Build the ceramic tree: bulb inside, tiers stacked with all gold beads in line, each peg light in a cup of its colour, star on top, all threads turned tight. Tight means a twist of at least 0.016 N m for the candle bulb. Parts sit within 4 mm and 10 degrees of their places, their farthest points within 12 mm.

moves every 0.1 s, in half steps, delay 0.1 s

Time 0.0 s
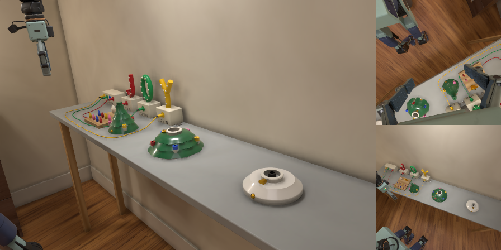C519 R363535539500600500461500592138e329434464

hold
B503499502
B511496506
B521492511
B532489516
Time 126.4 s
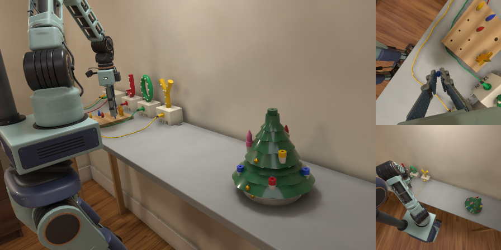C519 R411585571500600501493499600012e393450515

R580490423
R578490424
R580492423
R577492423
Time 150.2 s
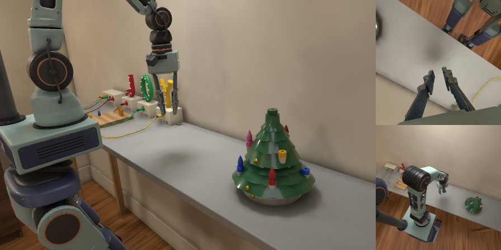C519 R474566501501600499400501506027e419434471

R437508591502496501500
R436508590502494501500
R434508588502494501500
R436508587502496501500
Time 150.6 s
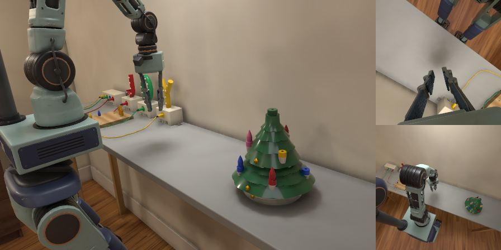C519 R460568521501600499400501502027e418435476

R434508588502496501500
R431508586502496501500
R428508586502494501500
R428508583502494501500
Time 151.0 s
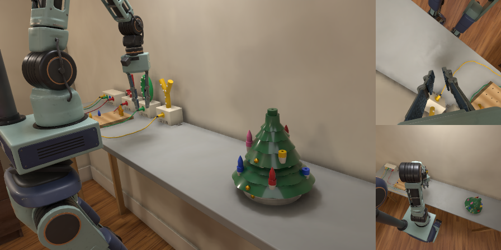C519 R445570540500600499400500499027e418436484

R428508583502496501500
R427508582502496501500e487516548
R425508581503494500500
R425508578
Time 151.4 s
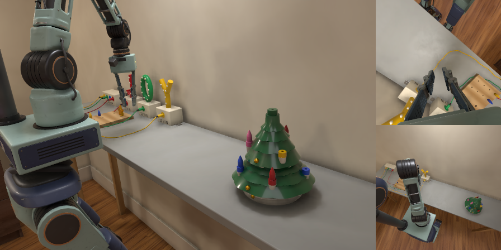C519 R429572558500600499400500496027e417440495

R425508578502496501500
R422508578502494501500
R420508577502494501500
R419508576502496501500
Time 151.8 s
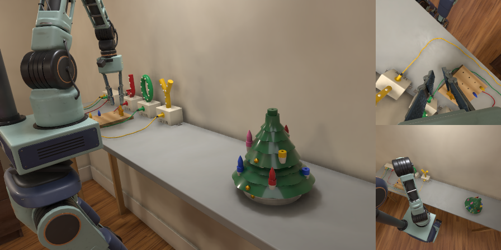C519 R412573575500600499400500492027e413445507

R420508574502496501500
R418508573502494501500
R418508570
R418510570503496500500
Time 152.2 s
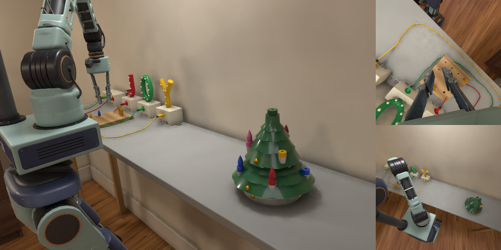C519 R394575591500600499401500488027e407453519

R417512569503494500500
R416514566
R429518556502496501500
R444522545
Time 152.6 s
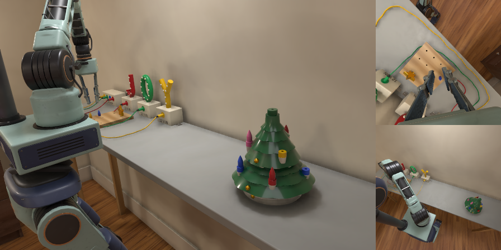C519 R376578606500600500401500485027e398464531

R465522528
R483518515
R495510503
R500504500
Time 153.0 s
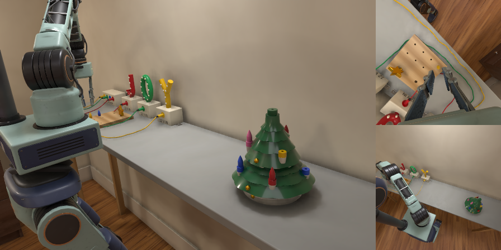C519 R369582611500600500401500484027e393473536

hold
hold
hold
R500516500
R500536500
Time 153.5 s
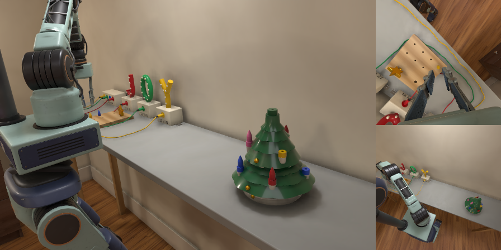C519 R369583611500600500401500484027e393473536

R501554498
R502558501
R500548500
R500530500
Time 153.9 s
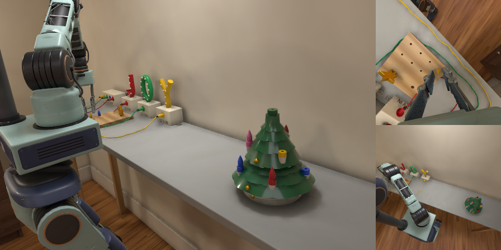C519 R369593611500600500401500484027e393477539

R500512500
R500502500
hold
hold
R500500500500498500482
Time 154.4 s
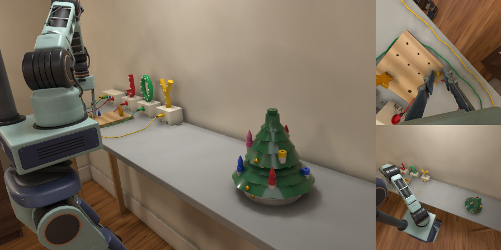C519 R369597611500600500401500484027e393479540

hold
hold
hold
hold
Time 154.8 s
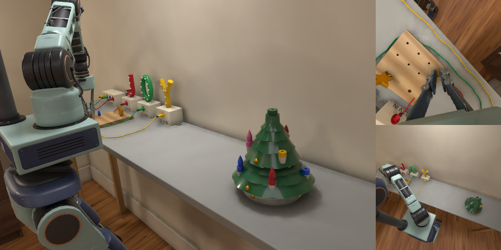C519 R369597611500600500401500483013e393479540

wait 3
R500490500
R501474498
R517460485
R547456461
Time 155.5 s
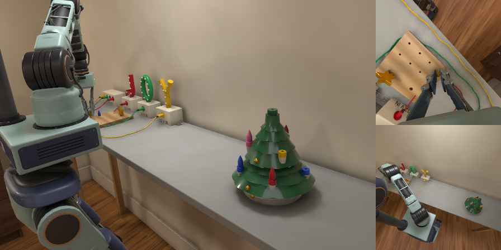C519 R370593611500600500401500483012e393478540

R569460443
R581466431
R580474429
R580478429
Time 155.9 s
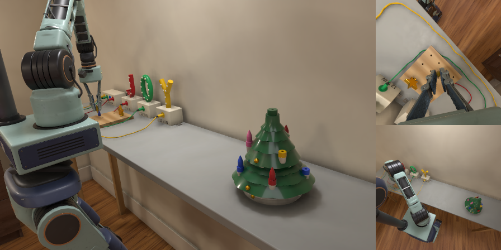C519 R385585598500600501401500483012e401464530

R582480427
R581482424
R580482423
R577480426
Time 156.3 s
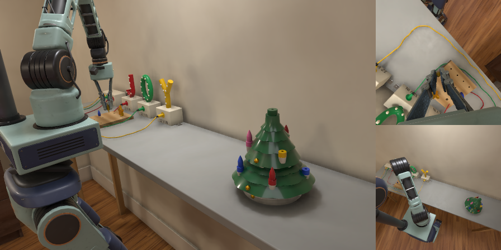C519 R403581581500600501401500483012e410452518

R578480424
R577482423
R578482422
R577480423
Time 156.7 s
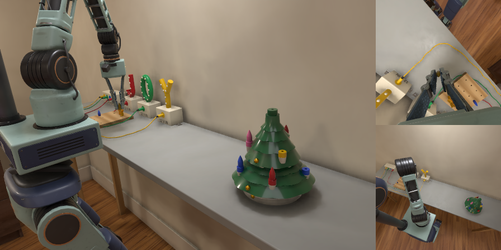C519 R420576564500600501401500483012e416444504

R575480422
R574482421
R575482419
R575480419
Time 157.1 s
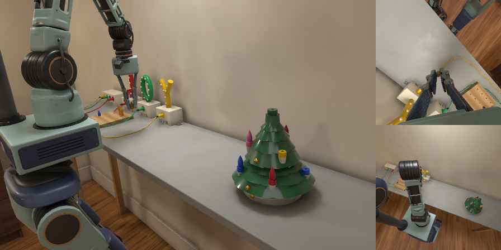C519 R437572547500600501401500483012e418439491

R573480418
R572482417
R571482418
R571480418
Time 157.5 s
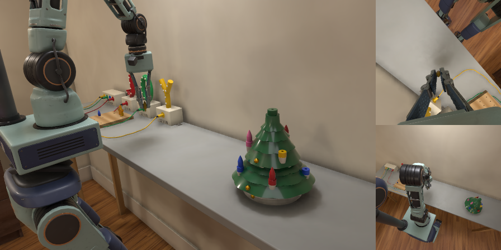C519 R453568529499600501401500483012e417435479

R570480415
R569482414
R568482416
R569480414
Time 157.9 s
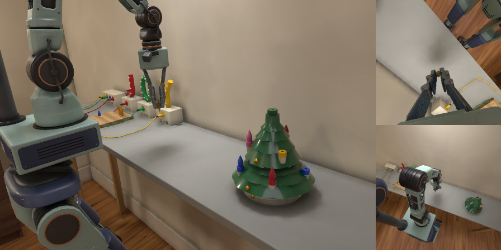C519 R468564511499600501401500483012e416434472

R569480414497500497500
R567482413
R567482413
R566482412
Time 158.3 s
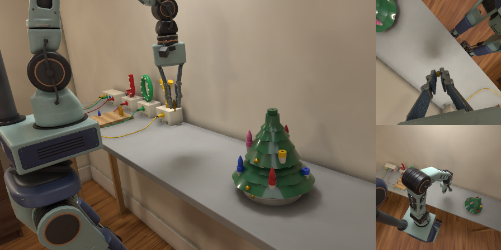C519 R483559491500600501401500483012e418434468

R563482412
R564480410
R563480412
R561482411
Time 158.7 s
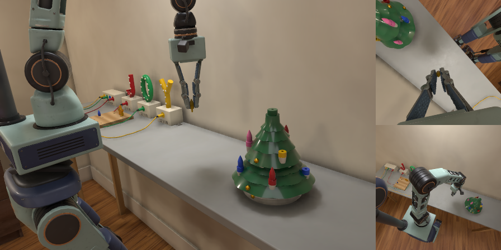C519 R497555472500600501401500483012e424435466

R563480409
R562480414
R564478413
R566478414
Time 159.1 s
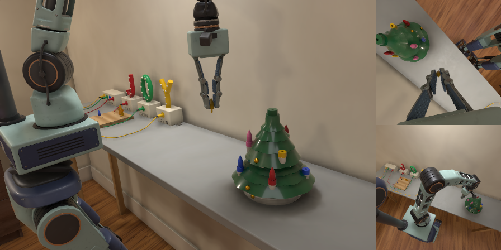C519 R511550452500600501401500483012e433438463

R568476416
R569472417e559530483
R572472419
R574470424497500500500
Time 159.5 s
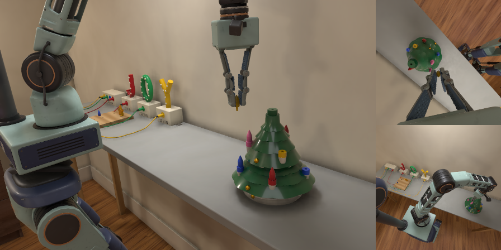C519 R526545434500600501401500483012e446444459

R574480424
R577494423
R562526439
R536566465
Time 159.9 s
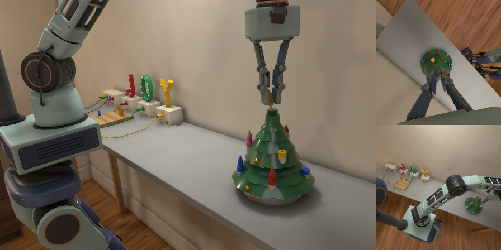C519 R543542417499600500401499483012e462455452

R516582487
R504574498500500497500
R499556502
R499536502
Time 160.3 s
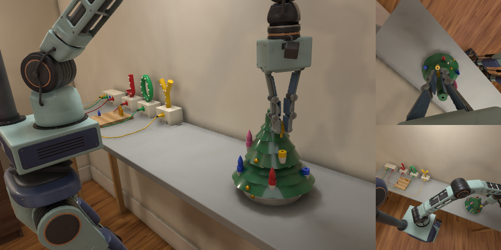C519 R546558414499600500401500483012e468463448

R500520500
hold
R500502500
hold
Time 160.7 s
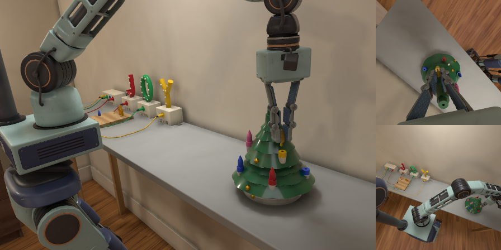C519 R546562414500600500401500483012e469464448

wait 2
R502500501
R506502502
R506504502
R503508500
R500508500
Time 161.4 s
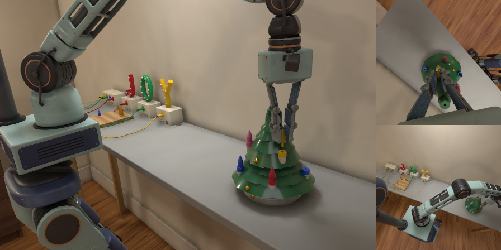C519 R547563414500600500401500483012e470465448

R500510500
R500510500
R500510500
R500510500
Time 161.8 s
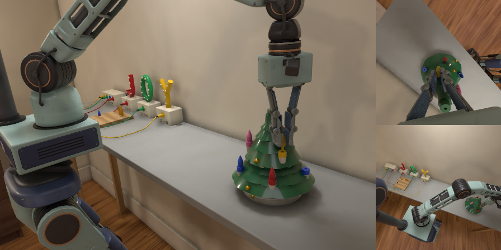C519 R547565414500600500401500483012e470465447

R500510500
R500510500
R500510500
R500508500
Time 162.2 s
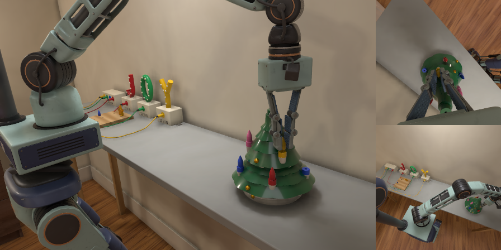C519 R547567414500600500401500483012e471466447

R500504500
hold
hold
R500500500500500500510
hold
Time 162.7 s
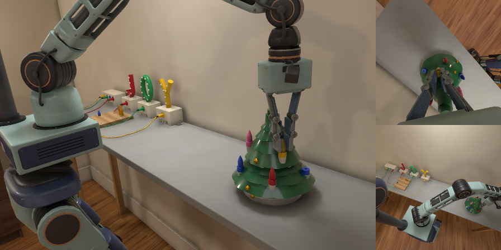C519 R546568414500600500401500483012e471466447

hold
hold
hold
hold
R500482500500500500503
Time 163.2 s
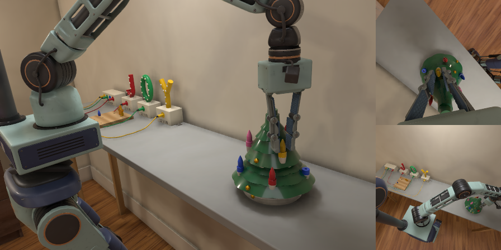C519 R546568414500600500401500483023e471466447

R500460500
R500430503
R498408509
R497398520
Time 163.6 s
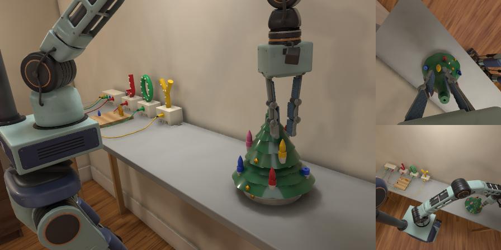C519 R547556415500600500401500483026e469464448

R491400534
R481424559e467462538
R467454583
R451482594
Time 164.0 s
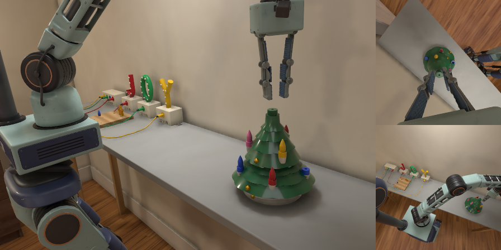C519 R543538425500600500401500483026e462456453

R439500589
R434510583
R432514584
R428516586
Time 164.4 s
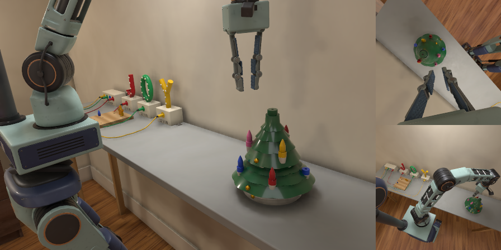C519 R530538444500600500401500483026e449445462

R428518583
R428520583
R428518583
R428518583
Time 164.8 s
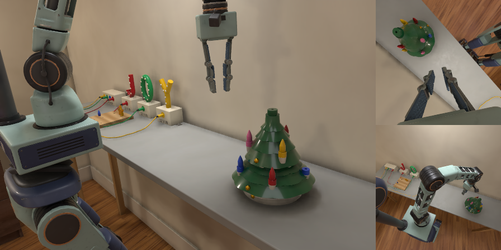C519 R514542463500600500401500483026e434438466

R429518582
R429520582
R429518582
R429518582
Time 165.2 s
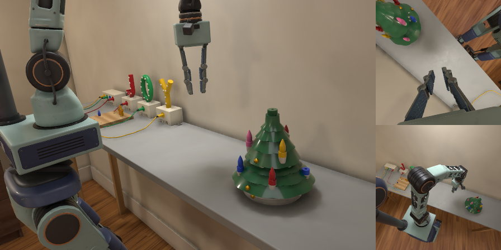C519 R498546481500600499401500483026e423435467

R429518582
R428520583
R428518583
R428518583
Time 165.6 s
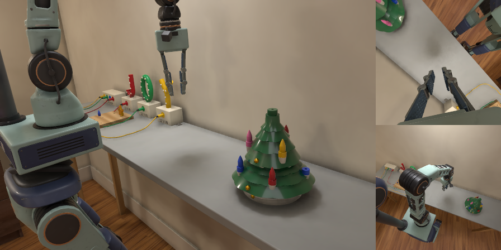C519 R482550499500600499401500483026e415433468

R428518583
R428520583
R427520582
R428518583
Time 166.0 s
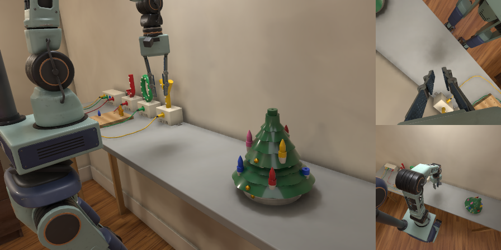C519 R466554517500600499401500483026e413433470

R428518583
R428520583
R429520582
R428518583
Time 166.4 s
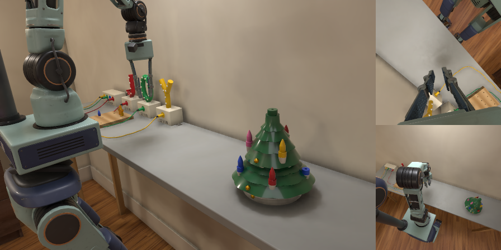C519 R450559535500600499401500483026e414434476

R429518582
R428518583
R429518582
R429518582
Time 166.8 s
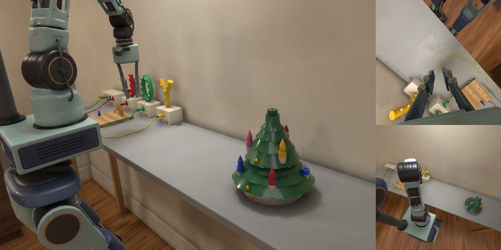C519 R434563553500600499401500483026e416437487

R428520583
R428520583
R428518583
R429518582
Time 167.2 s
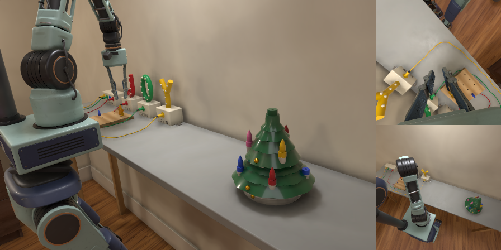C519 R418567572500600499401500483026e417443501

R429520582
R429520582503498500500
R427518582
R427518582
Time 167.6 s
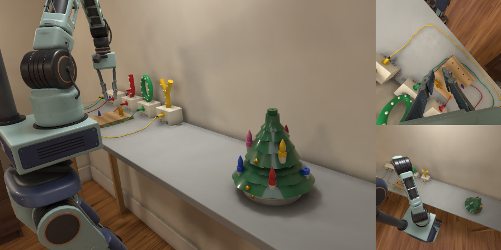C519 R403571590500600499402500483026e413451516

R428520583
R429524582
R432526579
R441528568
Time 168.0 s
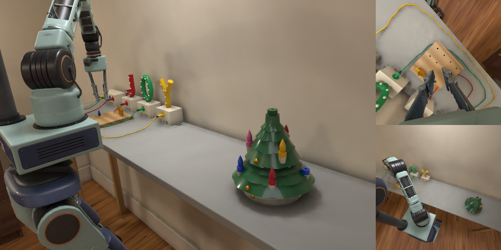C519 R387576608500600499402500483026e406464530

R455528553
R472526534
R486522517
R498510506
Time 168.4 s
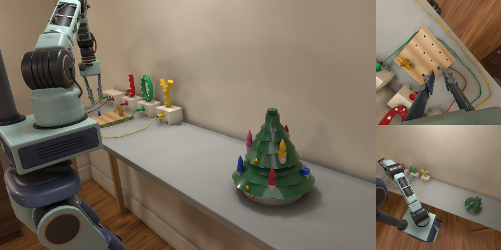C519 R378582618500600499402500483026e399477540

hold
hold
hold
hold
R500518500
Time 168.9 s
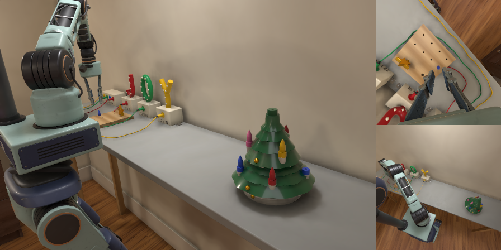C519 R378583618500600500402500483026e399478540

R500536500
R500554500
R500556503
R502546501
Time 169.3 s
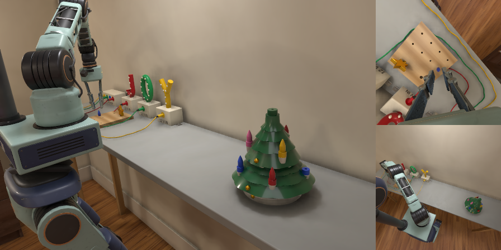C519 R378590618500600500402500483026e399481542

R500530500
R498514499
R500504500
hold
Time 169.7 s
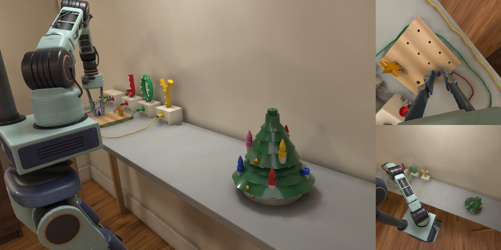C519 R378597618500600500402500483026e399485544

hold
R500500500500500500483
hold
hold
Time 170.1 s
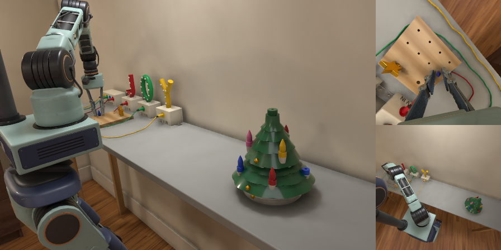C519 R378597618500600500402500483018e399485544

hold
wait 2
R500496500
R500482500
R503464497
